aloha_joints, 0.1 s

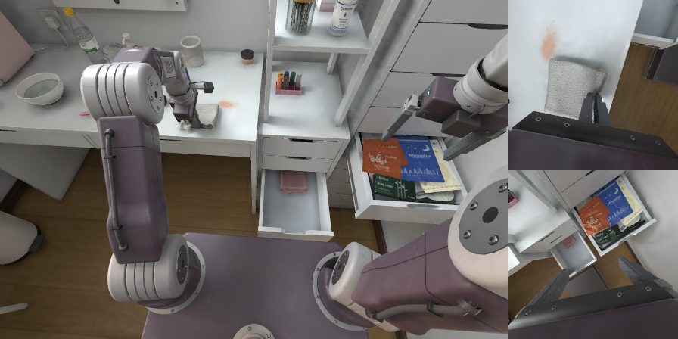R joints 26 -8 99 1 79 -6, 323 -310 1004, 17 -6 -98, -34 -94 0, 110. L joints 8 41 82 2 46 -99, 550 249 777, 20 0 -98, -98 0 -20, 6. Torso joints 478. Camera 9 5 1375, 52 4 -85, 7 -100 0
[0.140, 0.711, 1.425, 0.037, 0.809, -1.735, 0.05, 0.458, -0.143, 1.730, 0.023, 1.379, -0.111, 1.00, 0.478]

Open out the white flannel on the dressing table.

[0.136, 0.705, 1.355, 0.034, 0.877, -1.727, 0.04, 0.458, -0.143, 1.730, 0.023, 1.379, -0.111, 1.00, 0.478]
